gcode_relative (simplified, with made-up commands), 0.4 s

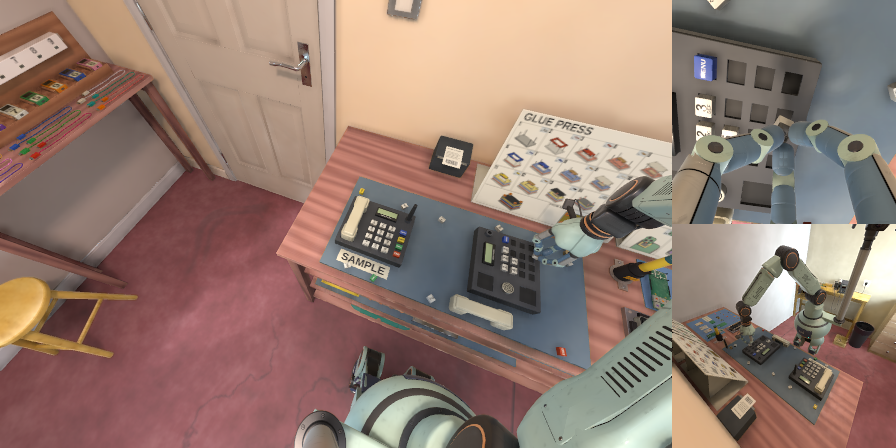R 480 -194 886, 0 0 -100, -29 -96 0, 6, tips 0 -9 146, 11 6 147, -10 5 147. Base. Camera 33 235 1508, 44 18 -88, 38 -92 0

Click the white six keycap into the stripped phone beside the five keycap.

G91 G1 X-1.9 Y41.4 Z-6.0 A-0.3 B0.1 C15.1 S0.0
